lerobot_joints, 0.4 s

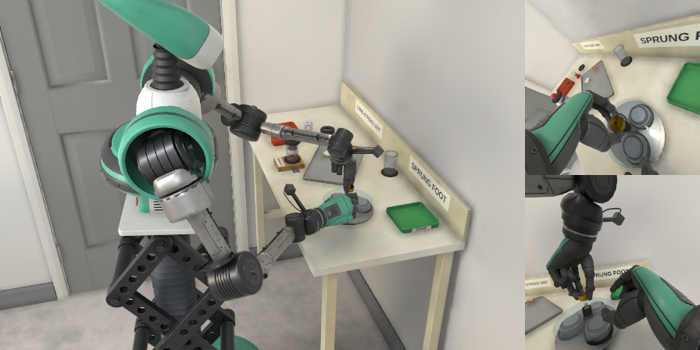R joints 26 20 -69 88 -71 -30 151, 474 126 87, 42 78 -46, 85 -16 51, 21, tips 16 22 124, 15 72 126, 7 44 74, -10 40 66, -21 39 59. L joints 42 28 -51 94 12 -114 108, 495 206 91, 0 -2 -100, -31 -95 2, 23, tips 15 -27 124, 24 -67 126, 5 -63 125, -10 -43 56, -22 -42 51. Torso joints 329. Base. Camera 165 -1260 1020, 4 86 -51, 100 -7 -3
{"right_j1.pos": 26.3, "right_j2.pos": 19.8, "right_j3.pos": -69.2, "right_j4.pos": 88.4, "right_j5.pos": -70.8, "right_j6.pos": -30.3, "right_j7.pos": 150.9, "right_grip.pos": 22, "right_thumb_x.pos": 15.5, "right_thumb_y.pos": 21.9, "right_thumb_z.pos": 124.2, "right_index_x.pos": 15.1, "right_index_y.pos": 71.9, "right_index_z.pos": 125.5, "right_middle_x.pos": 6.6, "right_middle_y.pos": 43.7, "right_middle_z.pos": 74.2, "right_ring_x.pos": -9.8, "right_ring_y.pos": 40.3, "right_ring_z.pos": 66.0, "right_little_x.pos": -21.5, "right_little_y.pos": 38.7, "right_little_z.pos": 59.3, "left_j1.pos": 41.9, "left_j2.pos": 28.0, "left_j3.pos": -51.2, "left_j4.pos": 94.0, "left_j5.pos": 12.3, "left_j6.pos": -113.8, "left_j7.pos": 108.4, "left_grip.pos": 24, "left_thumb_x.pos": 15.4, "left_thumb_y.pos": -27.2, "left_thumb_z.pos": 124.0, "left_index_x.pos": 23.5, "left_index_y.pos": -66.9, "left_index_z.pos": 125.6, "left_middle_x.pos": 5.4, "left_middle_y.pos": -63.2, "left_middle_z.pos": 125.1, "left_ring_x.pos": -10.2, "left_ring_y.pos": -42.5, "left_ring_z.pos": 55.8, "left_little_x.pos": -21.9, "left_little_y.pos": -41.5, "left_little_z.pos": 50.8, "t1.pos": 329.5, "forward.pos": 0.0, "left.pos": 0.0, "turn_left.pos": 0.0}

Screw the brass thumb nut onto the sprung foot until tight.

{"right_j1.pos": 26.3, "right_j2.pos": 19.7, "right_j3.pos": -69.2, "right_j4.pos": 88.2, "right_j5.pos": -70.7, "right_j6.pos": -30.2, "right_j7.pos": 151.0, "right_grip.pos": 22, "right_thumb_x.pos": 15.9, "right_thumb_y.pos": 21.7, "right_thumb_z.pos": 124.2, "right_index_x.pos": 15.0, "right_index_y.pos": 71.8, "right_index_z.pos": 125.5, "right_middle_x.pos": 6.6, "right_middle_y.pos": 43.9, "right_middle_z.pos": 73.9, "right_ring_x.pos": -9.8, "right_ring_y.pos": 40.2, "right_ring_z.pos": 65.2, "right_little_x.pos": -21.3, "right_little_y.pos": 38.6, "right_little_z.pos": 59.2, "left_j1.pos": 42.1, "left_j2.pos": 27.9, "left_j3.pos": -51.4, "left_j4.pos": 93.7, "left_j5.pos": 12.1, "left_j6.pos": -114.0, "left_j7.pos": 108.2, "left_grip.pos": 8, "left_thumb_x.pos": 16.4, "left_thumb_y.pos": -40.2, "left_thumb_z.pos": 121.0, "left_index_x.pos": 22.5, "left_index_y.pos": -57.9, "left_index_z.pos": 123.6, "left_middle_x.pos": 6.4, "left_middle_y.pos": -58.2, "left_middle_z.pos": 123.1, "left_ring_x.pos": -10.2, "left_ring_y.pos": -43.6, "left_ring_z.pos": 55.3, "left_little_x.pos": -21.3, "left_little_y.pos": -40.7, "left_little_z.pos": 51.5, "t1.pos": 329.5, "forward.pos": 0.0, "left.pos": 0.1, "turn_left.pos": 0.0}
